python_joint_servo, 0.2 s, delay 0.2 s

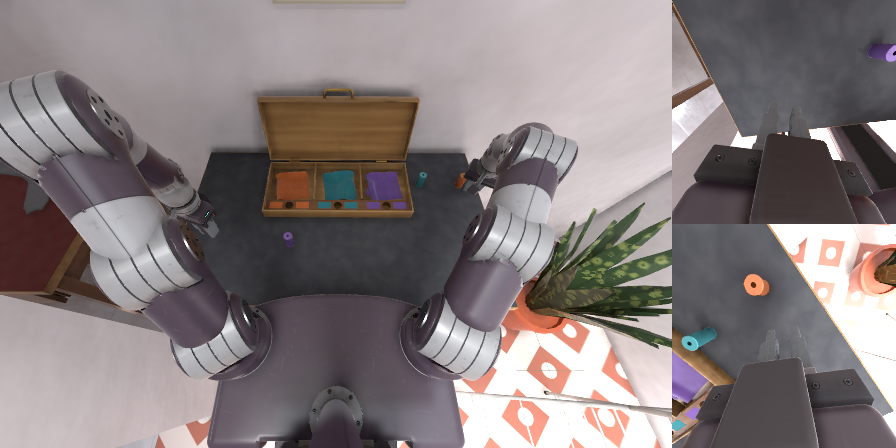R joints 29 54 14 65 -1 34 0, 544 -464 890, 20 -11 -97, -49 -87 0, 20. L joints 30 29 0 125 0 27 -50, 346 354 955, 0 0 -100, -35 -94 0, 19. Torso joints 718. Base. Head 0 60. Camera -1 -1 1577, 51 0 -86, 0 -100 0
right.servo_j([0.511, 0.936, 0.245, 1.136, -0.009, 0.595, 0.002])
right.gripper.move(0.020)
left.servo_j([0.517, 0.500, 0.003, 2.174, -0.006, 0.470, -0.864])
left.gripper.move(0.019)
torso.move(0.718)
base.move(0.000, 0.000, 0.000)
head.move(-0.001, 1.046)

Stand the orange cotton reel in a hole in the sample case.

right.servo_j([0.515, 0.905, 0.260, 1.170, -0.001, 0.569, 0.001])
left.servo_j([0.525, 0.484, 0.006, 2.193, -0.001, 0.461, -0.877])
base.move(0.060, -0.001, 0.000)
head.move(-0.002, 1.044)
